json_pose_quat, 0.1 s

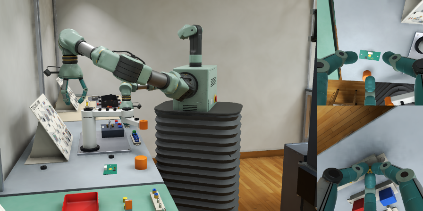R 531 -271 15, 0 0 -100, 52 86 0, 5, tips 0 -11 147, 9 5 146, -9 5 147. L 419 520 297, 0 0 -100, 89 -45 0, 45, tips 0 30 147, 26 -15 146, -26 -15 146. Base. Camera -338 1688 522, 31 -93 -18, -95 -31 -1
{"right": {"position": [0.531, -0.271, 0.015], "rotation": [0.002, 0.268, 0.964, 0.001], "gripper": 0.005, "thumb": [0.000, -0.011, 0.147], "index": [0.009, 0.005, 0.146], "middle": [-0.009, 0.005, 0.147]}, "left": {"position": [0.419, 0.520, 0.297], "rotation": [0.001, 0.853, 0.523, 0.001], "gripper": 0.045, "thumb": [0.000, 0.030, 0.147], "index": [0.026, -0.015, 0.146], "middle": [-0.026, -0.015, 0.146]}, "base": [0.000, 0.000, 0.000]}

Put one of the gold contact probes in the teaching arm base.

{"right": {"position": [0.531, -0.271, 0.019], "rotation": [0.002, 0.268, 0.964, 0.002], "gripper": 0.000, "thumb": [0.000, -0.006, 0.144], "index": [0.002, 0.001, 0.142], "middle": [-0.002, 0.001, 0.143]}, "left": {"thumb": [0.000, 0.031, 0.147], "index": [0.027, -0.015, 0.146], "middle": [-0.027, -0.015, 0.146]}}
